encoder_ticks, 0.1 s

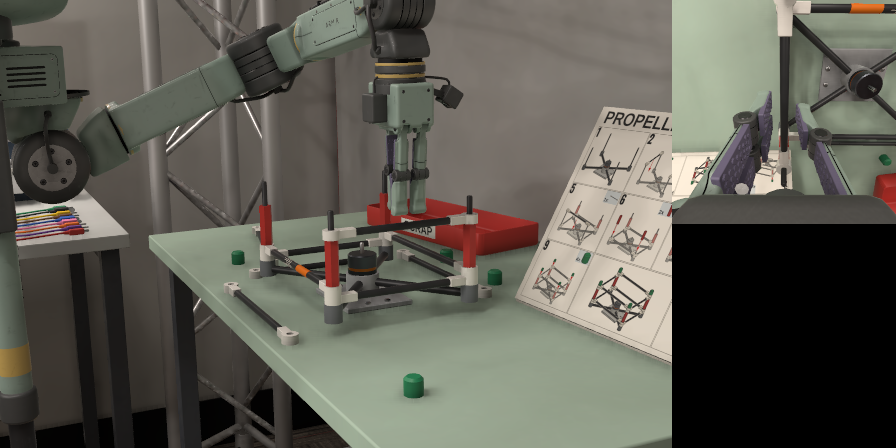R joints 16 113 83 79 -111 -100 95, 518 -477 169, 0 0 -100, 22 98 0, 24. Torso joints 578. Base. Camera -239 -1395 389, 57 80 -21, 81 -58 -3
2227,3329,2997,2948,782,910,3126,24,578,0,0,2048

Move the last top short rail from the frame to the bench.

2222,3319,3011,2966,788,931,3121,24,577,0,0,2048
